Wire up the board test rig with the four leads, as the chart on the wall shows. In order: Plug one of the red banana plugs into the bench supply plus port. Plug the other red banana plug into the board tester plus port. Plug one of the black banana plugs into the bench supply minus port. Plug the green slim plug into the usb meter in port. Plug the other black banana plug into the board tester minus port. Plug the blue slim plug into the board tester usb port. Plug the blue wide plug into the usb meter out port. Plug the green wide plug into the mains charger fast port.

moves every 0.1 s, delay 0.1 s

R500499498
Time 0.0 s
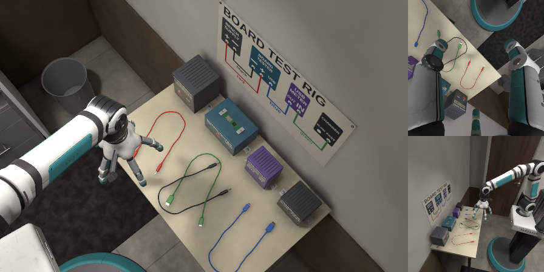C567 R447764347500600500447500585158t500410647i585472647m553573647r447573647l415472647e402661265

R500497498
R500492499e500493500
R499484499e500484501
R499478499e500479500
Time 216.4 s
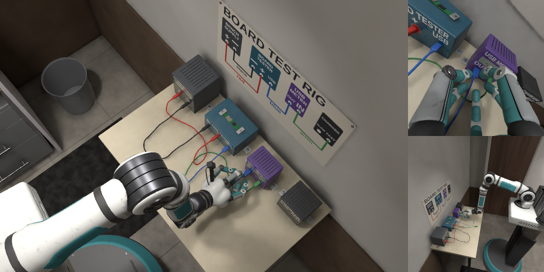C567 R524824348566551554548526416034t500475646i524492647m515520647r485520647l476492646e470692308

R492492495
R497498498499500501500
hold
hold
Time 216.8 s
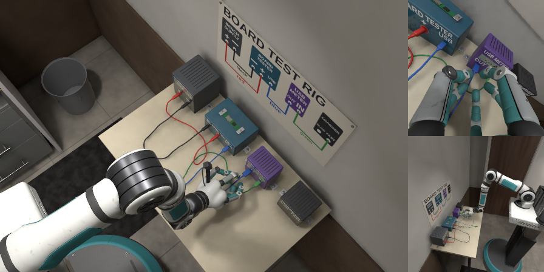C567 R522822346565554553548526416033t500476646i524492647m515520647r485520647l477492646e469688307

R500500502
hold
hold
R500501501
R500502501
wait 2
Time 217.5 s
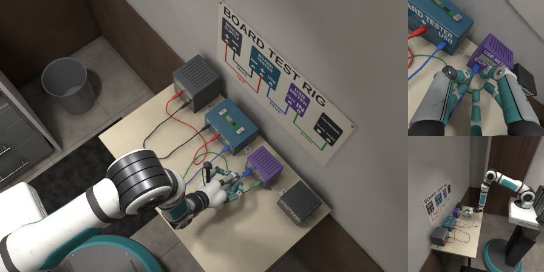C567 R522822346565554553548526416033t500476646i524492647m515520647r485520647l477492646e469688307

hold
R495501502499506501500t500496500i503499500m502503500r498503500l497499500
R489500503499513502500t500493500i507498500m504506500r496506500l493498500
R484500505498520503500t500493500r496506500
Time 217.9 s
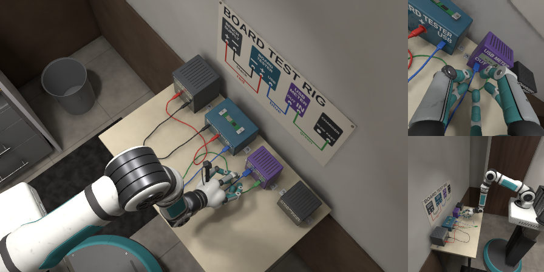C567 R520823346567555549542526413037t500473646i525492647m516521647r485521647l475492646e468688309

R481500505498525503500
R479500505498526504500
R479500504498527504500
R481501505499527504500
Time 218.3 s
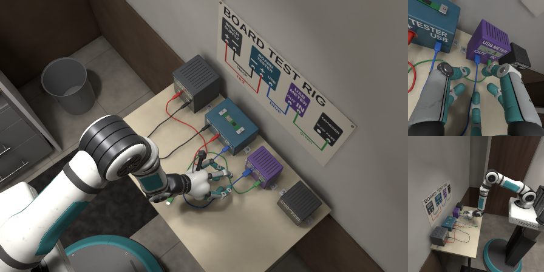C567 R513822347577560522508525404048t500468646i530490647m519526647r481526647l470490646e456685323

R481501506499527504500
R481501505499527504500
R481501505500527504500
R481501505501527505500
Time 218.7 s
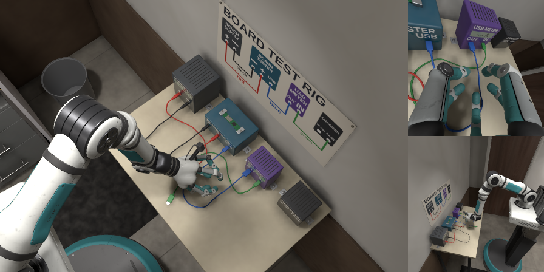C567 R503822348575565487464524410048t500468646i530490647m519526647r481526647l470490646e441684335

R481501505501527505500
R482501505501528504500
R482501505501528504500
R482501504502528504500
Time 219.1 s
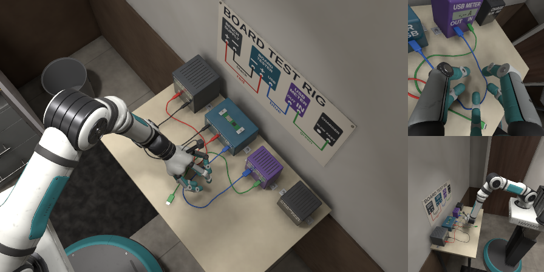C567 R496822349562569463433523429048t500468646i530490647m519526647r481526647l470490646e437685338

R482502504503528504500
R482502503503528503500
R482502502503528503500
R483505501503528503500
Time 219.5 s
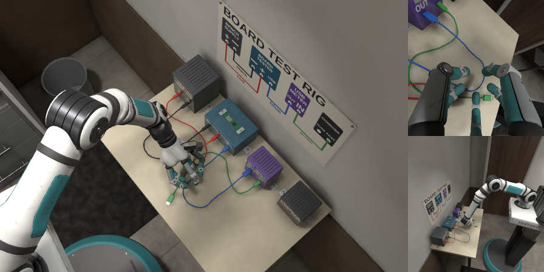C567 R487823349539574445409521464048t500468646i530490647m519526647r481526647l470490646e437689339

R483507500504528502500
R482510498504527502500
R482512497504527501500
R485511497504524501500
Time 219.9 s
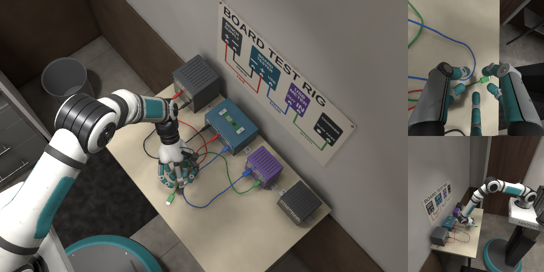C567 R477827348510579439402520510048t500468646i530490647m519526647r481526647l470490646e441694339

R489509498503518501500
R493506498502512500500
R495504499501508500500
R497502500500504500500
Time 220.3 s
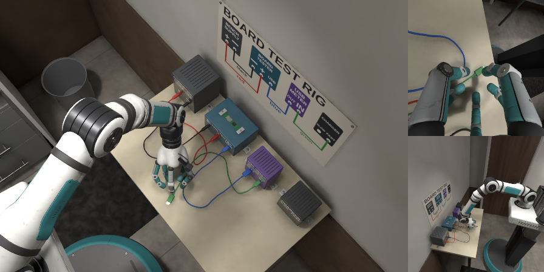C567 R473829347498581441406519529048t500468646i530490647m519526647r481526647l470490646e443695338

R499502501500502500500
hold
hold
R500501500499500500500
R499502494496502501500
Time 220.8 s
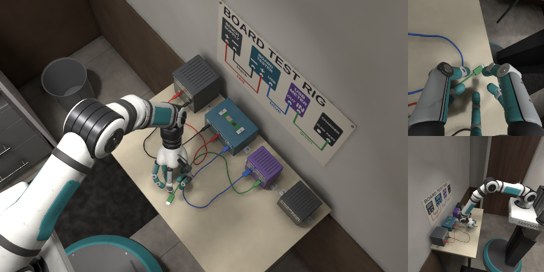C567 R473830347496581441407519532048t500468646i530490647m519526647r481526647l470490646e444695337

R498504487492503501500
R497507482489504501500
R497509480489504501500
R498511485492503501500
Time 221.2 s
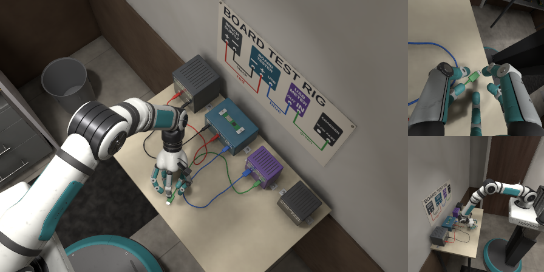C567 R471831340491573432409521534048t500468646i530490647m519526647r481526647l470490646e446702338

R499511492
R499509497
R500506500t500501500i498500500m499498500r501498500l501500500
R500505501t500505500i495502500m496495500r503496500l505501500
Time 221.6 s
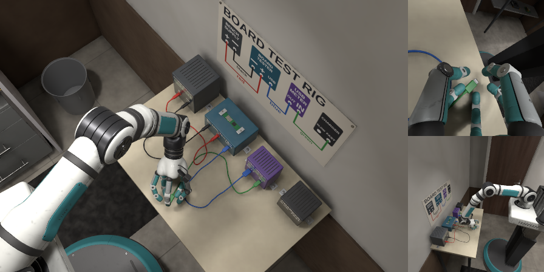C567 R471835336490569429409522535048t500468646i530490647m519526647r481526647l470490646e446706338

R500504501t500508500i492503500m495492500r504493500l508502500
R500504501t500510500i490503500m494491499r505492500l509504500
R500504501t500511500i489503500m493491499r504493500l504502500
Rt500511500i489503500m496495500r498501500l497501500
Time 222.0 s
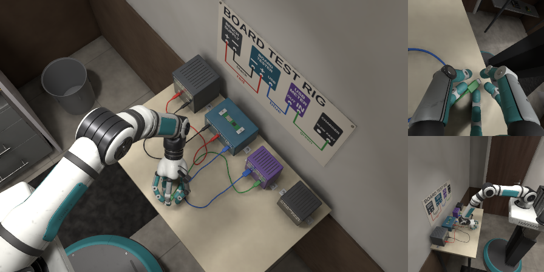C567 R471836337490570429409522535030t500477647i522493647m513518647r487521647l477491647e446707338

Rt500505500i494502500m497496500
Rt500504500i495502499m497496500
Rt500502498i496501497m497496497r502493498l505504498
Rt500504497i493502495m496494495r505489496l509505497
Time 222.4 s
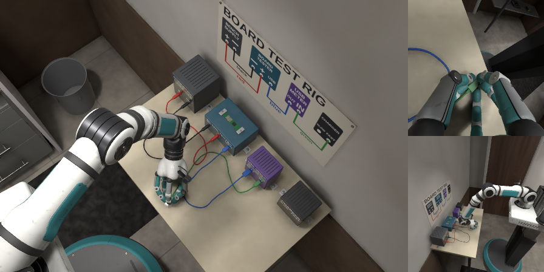C567 R471837336490570429409522535020t500486647i513496647m509512647r487521646l477490646e446707338

Ri494502496
Rm498497498r503491497
Rt500499500i501500500m501501501r499495499l501505499
R500500501m502501501
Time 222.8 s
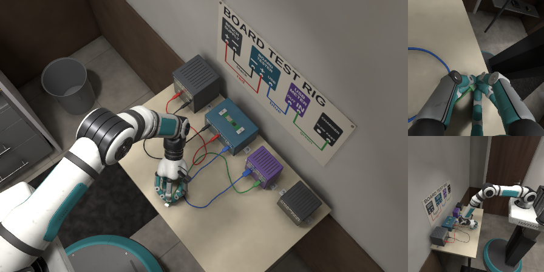C567 R471837337490570429409522535013t500488644i510497644m506509643r492518645l482490645e446707338

R500498501t500499501l500505500
R500495501t500502500i497501499m499497499r500493498l504506498
R500492501t500503499i495502498m498497498r501492497l505506497
R502491498500498500500m498497498
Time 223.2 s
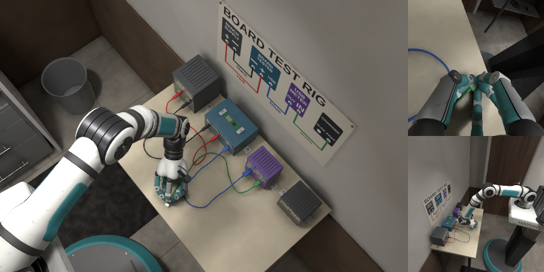C567 R471835336490570429409522535014t500487645i511496644m507510644r492518646l481490646e446705338

R505494491500491500500t500500499i498501499m500499499r499494498l503505498
R509496482499484500500t500498501i501500501m502501501r497495499l500504500
R513496475499477500500i501500500
R517496472500473500500t500499500i500500499m501499500r498495498l501504499
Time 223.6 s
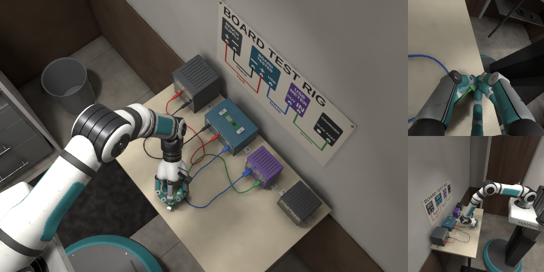C567 R473833332499569428405522523014t500487645i510497644m506510644r492518646l482490645e446701337

R521497474500472500500t500503498i496501497m498496498r501492497l505506497
R525498476500472500500
R526498477500472500500r501492497
R526498477500472499500t500499501i501500501m502501501r498496499l501504499
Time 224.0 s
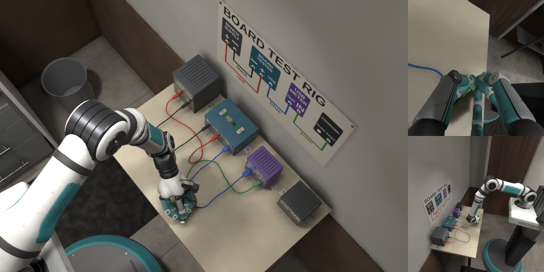C567 R485831319531570435405522478012t500488644i510497643m505509643r493518645l482490645e447690334

R526499477500473499500
R526499478499473500500
R527499479499474500500t500502499i497501499m499498499r500493498l504505498
R528498480500475499500i496501498m498496498r501492497l505506498
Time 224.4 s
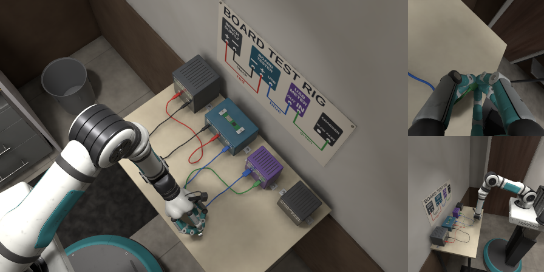C567 R496830309554570452421521442015t500487645i511496645m507511644r492518646l481490645e453686327

R534495480500476499500l505506498
R541492481500475500500t500499500i500500499m501500500r498495499l502505499
R545490483500475500500i501500500r497496499l500504499
R546489484501476500500
